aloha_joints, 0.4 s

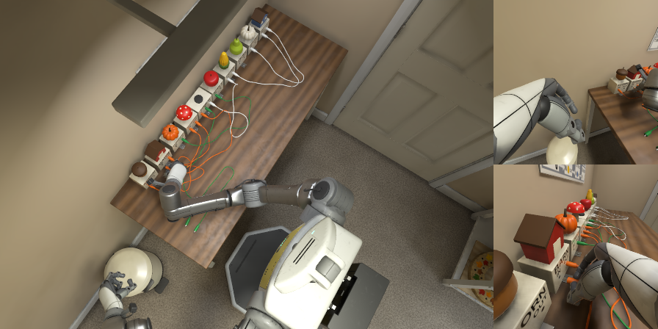R joints 35 -2 -38 73 -26 -106 138, 685 -87 32, 50 0 -86, 0 -100 0, 0, tips 18 40 122, 19 61 123, 7 49 67, -12 47 60. L joints 0 69 -1 132 69 -55 53, 520 337 202, 0 -54 -84, -100 0 0, 5, tips 17 -36 122, 18 -66 124, 7 -47 80, -11 -44 72. Torso joints 767. Base. Camera 245 128 1513, 11 -27 -96, -84 -54 6
[-0.004, 1.198, -0.019, 2.310, 1.197, -0.968, 0.922, 0.05, 0.017, -0.036, 0.122, 0.018, -0.066, 0.124, 0.007, -0.047, 0.080, -0.011, -0.044, 0.072, 0.613, -0.031, -0.671, 1.278, -0.448, -1.858, 2.401, 0.00, 0.018, 0.040, 0.122, 0.019, 0.061, 0.123, 0.007, 0.049, 0.067, -0.012, 0.047, 0.060, 0.767, 0.000, 0.000, 0.000]

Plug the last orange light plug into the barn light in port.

[-0.004, 1.198, -0.019, 2.309, 1.198, -0.968, 0.922, 0.04, 0.018, -0.036, 0.122, 0.019, -0.066, 0.124, 0.007, -0.047, 0.080, -0.011, -0.044, 0.071, 0.652, -0.022, -0.683, 1.224, -0.408, -1.844, 2.441, 0.00, 0.020, 0.049, 0.118, 0.020, 0.053, 0.119, 0.007, 0.049, 0.067, -0.012, 0.047, 0.059, 0.767, 0.000, 0.000, 0.000]
